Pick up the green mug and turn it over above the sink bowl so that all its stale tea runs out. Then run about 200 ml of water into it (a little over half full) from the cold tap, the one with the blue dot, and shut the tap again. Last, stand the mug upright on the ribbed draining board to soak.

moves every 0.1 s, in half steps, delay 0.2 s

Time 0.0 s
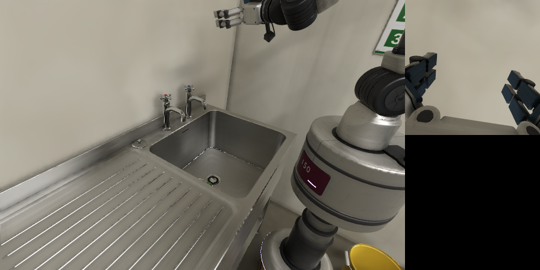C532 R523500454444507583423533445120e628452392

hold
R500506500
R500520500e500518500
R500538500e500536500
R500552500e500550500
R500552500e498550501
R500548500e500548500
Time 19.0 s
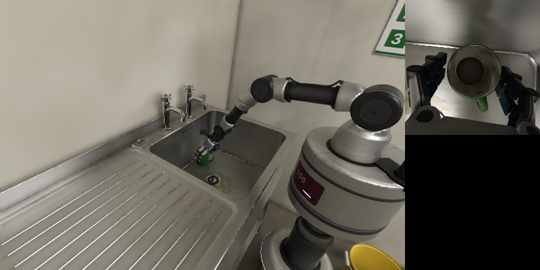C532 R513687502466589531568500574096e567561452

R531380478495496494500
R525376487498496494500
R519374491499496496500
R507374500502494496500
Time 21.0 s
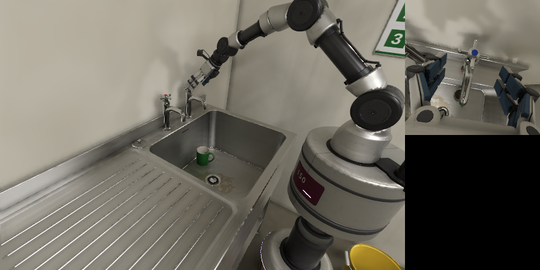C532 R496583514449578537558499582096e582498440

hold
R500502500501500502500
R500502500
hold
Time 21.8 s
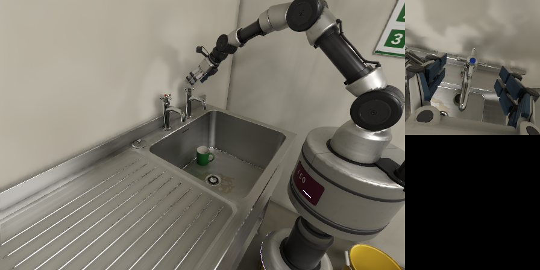C532 R494581516447576537558500582096e582498440

R465548523
R466546522501500502500
R475534516
R487518509
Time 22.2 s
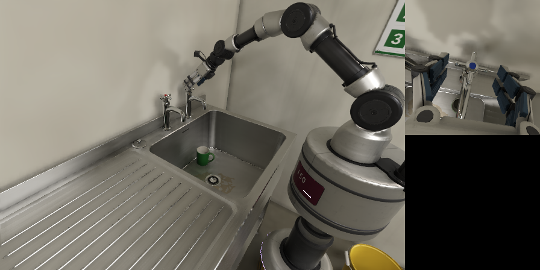C532 R490587519445575538557500582090e579505443

hold
hold
R500500500500500500460
R500500500500500500460
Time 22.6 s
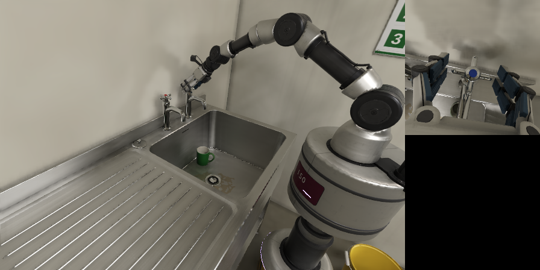C532 R486592521445574538557500582090e576510445

R500500500500500500460
R500500500500500500460
R500500500500500500460
R500500500500500500460
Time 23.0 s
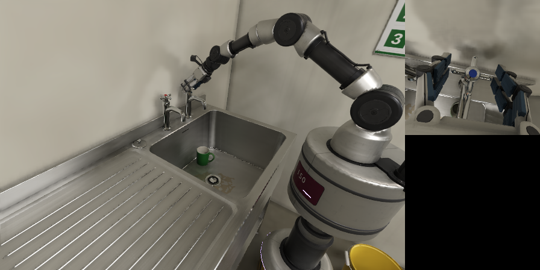C532 R486592521445574538557500582079e576510445

R498498501501500502460
R498498501501500502490
R498498501500498500490
R500498503500486500490
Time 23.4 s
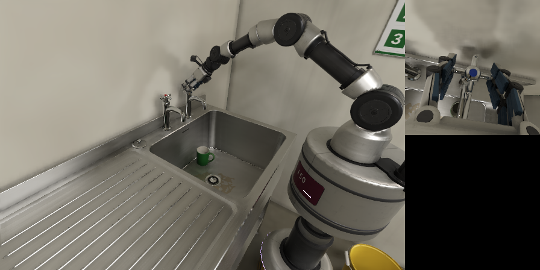C532 R486592521445574538557500582066e576510445

R500498503500472500500
R500498503500460500500
R500498503500458500500
R500498503500458500500
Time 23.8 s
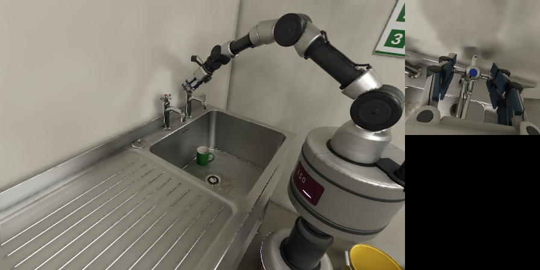C532 R486592521442574534551500586066e577511447

R500498503501458502500
R498498504501458502500
R498498504500458500500
R498498504500458500500
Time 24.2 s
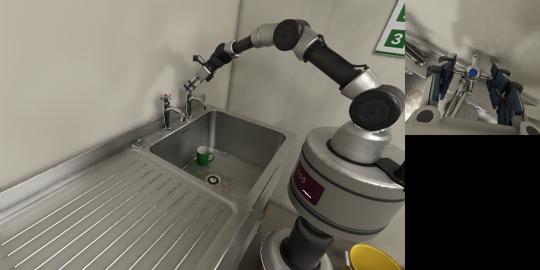C532 R486592521436574518527500596065e579516452

R498498504500462500500
R498498504501474502500
hold
hold
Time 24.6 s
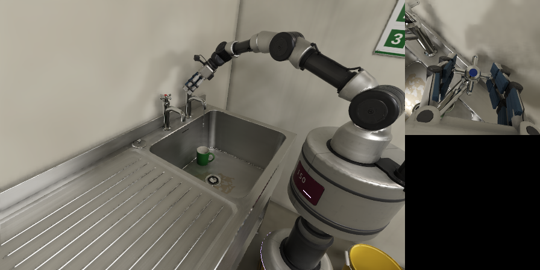C532 R487592521433575501502501600065e580527458

hold
hold
hold
hold
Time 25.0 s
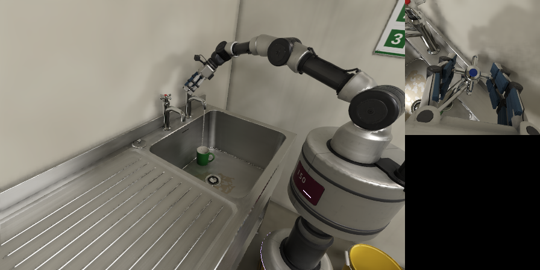C532 R487592521433575498497501600065e579530459

hold
hold
hold
hold
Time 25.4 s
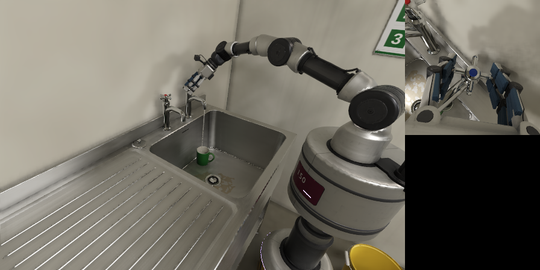C532 R487592521433575498497501600065e579530459

hold
hold
hold
hold
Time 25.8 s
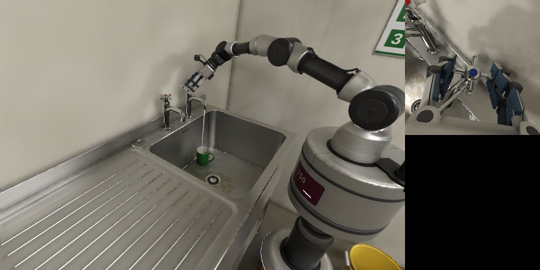C532 R487592521433575498497501600065e579530459

hold
hold
hold
hold
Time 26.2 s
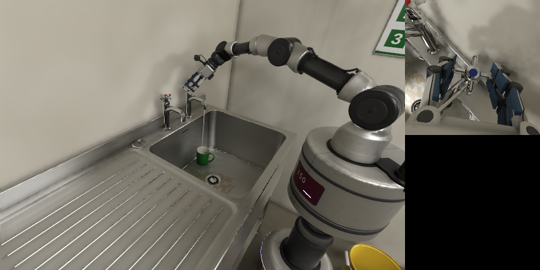C532 R487592521433575498497501600065e579530459

hold
hold
hold
hold
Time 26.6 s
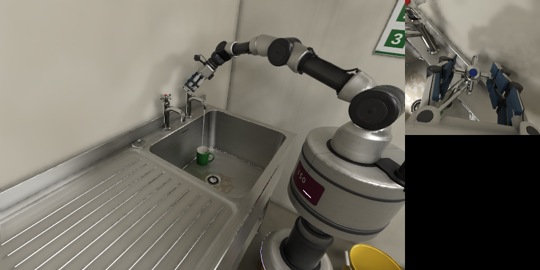C532 R487592521433575498497501600065e579530459

hold
hold
hold
hold
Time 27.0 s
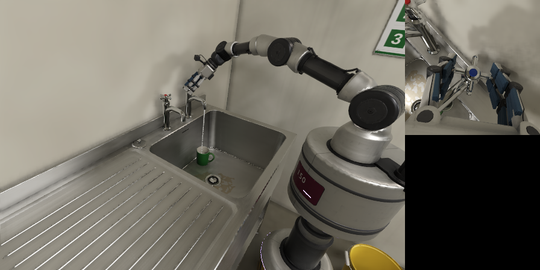C532 R487592521433575498497501600065e579530459

hold
hold
hold
hold
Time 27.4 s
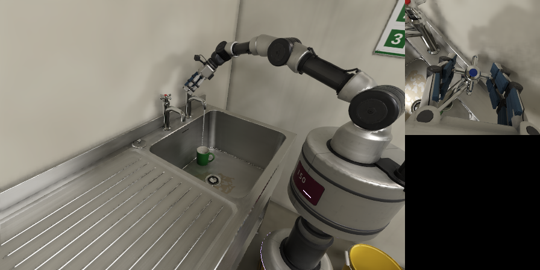C532 R487592521433575498497501600065e580530459

hold
hold
hold
hold
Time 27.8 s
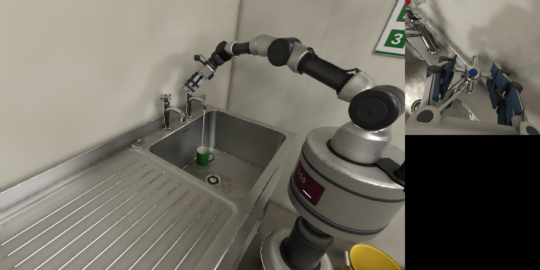C532 R487592521433575498497501600065e580530459

hold
hold
hold
hold
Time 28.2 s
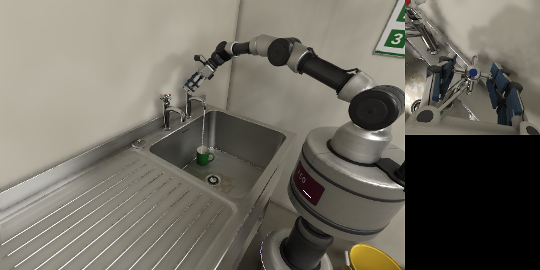C532 R487592521433575498497501600065e580530459

hold
hold
hold
hold
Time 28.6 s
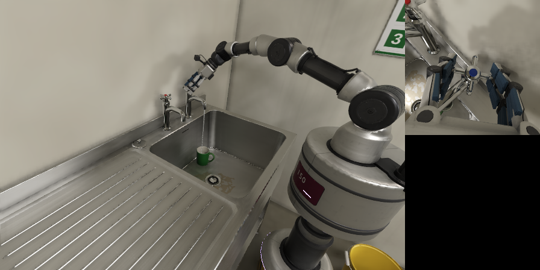C532 R487592521433575498497501600065e580530459

hold
hold
hold
hold
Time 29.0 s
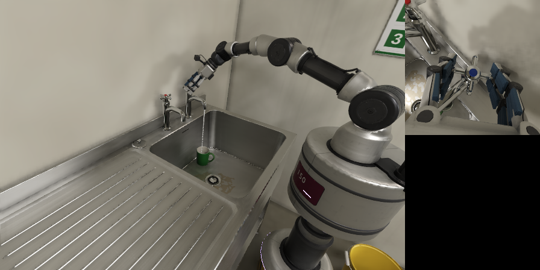C532 R487592521433575498497501600065e579530459

hold
hold
hold
hold
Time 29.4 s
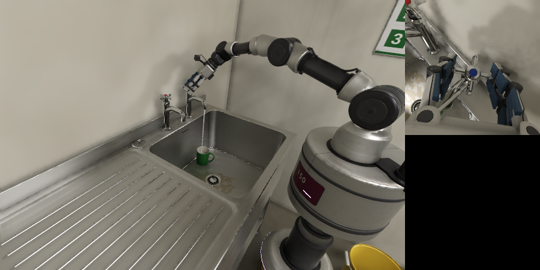C532 R487592521433574498497501600065e579530459

hold
hold
hold
hold
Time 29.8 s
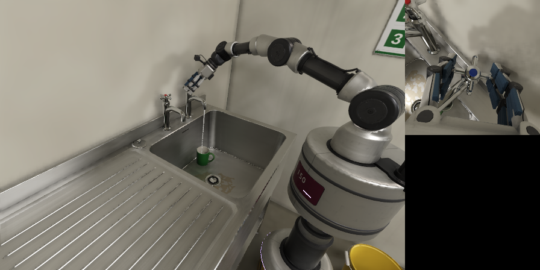C532 R487592521433574498497501600065e579530459

hold
hold
hold
hold
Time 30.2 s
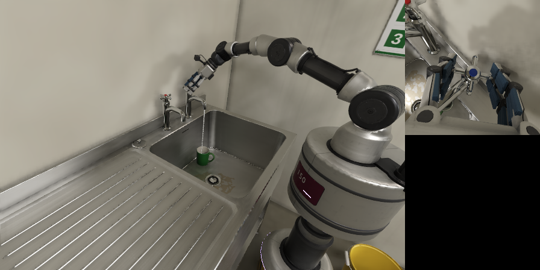C532 R487592521433574498497501600065e579530459

hold
hold
hold
hold
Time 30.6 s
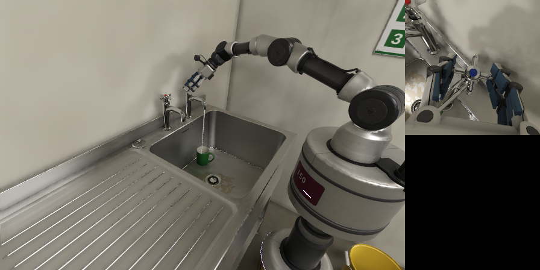C532 R487592521433574498497501600065e579530459

hold
hold
hold
hold
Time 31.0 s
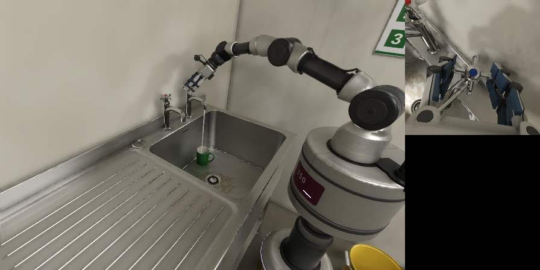C532 R487592521433574498497501600065e579530459

hold
hold
hold
hold
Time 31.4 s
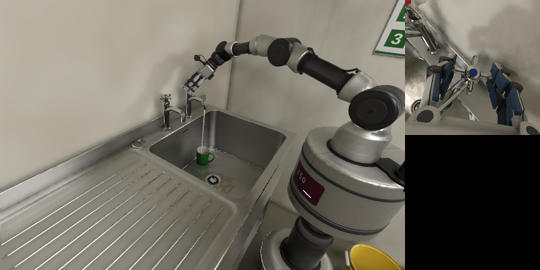C532 R487592521433574498497501600065e580530459

hold
hold
hold
hold
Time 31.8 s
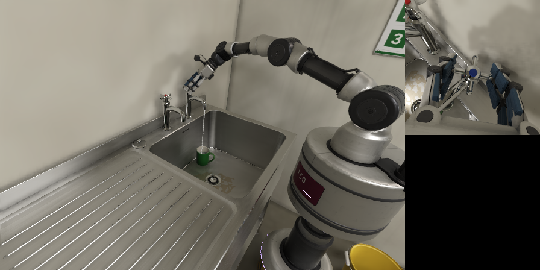C532 R487592521433574498497501600065e580530459

hold
hold
hold
R497498502501512502500
